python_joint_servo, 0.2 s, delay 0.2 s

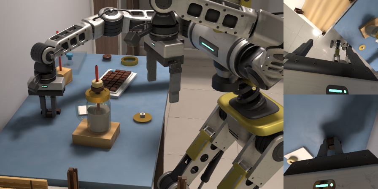R joints 96 16 -108 47 -75 82 -37, 602 -167 15, 0 1 -100, 91 -41 0, 20. L joints 149 47 -126 82 -55 107 -153, 420 320 296, 0 0 -100, 0 -100 0, 110. Torso joints 300. Base. Camera 830 1187 762, -34 -82 -45, -92 38 0
right.servo_j([1.670, 0.285, -1.877, 0.815, -1.306, 1.430, -0.648])
right.gripper.move(0.020)
left.servo_j([2.598, 0.827, -2.196, 1.429, -0.966, 1.862, -2.664])
left.gripper.move(0.110)
torso.move(0.300)
base.move(0.000, 0.000, 0.000)

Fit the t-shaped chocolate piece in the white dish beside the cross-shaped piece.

right.servo_j([1.743, 0.316, -1.902, 0.888, -1.264, 1.458, -0.686])
right.gripper.move(0.017)
left.servo_j([2.598, 0.830, -2.196, 1.434, -0.967, 1.860, -2.662])
torso.move(0.302)
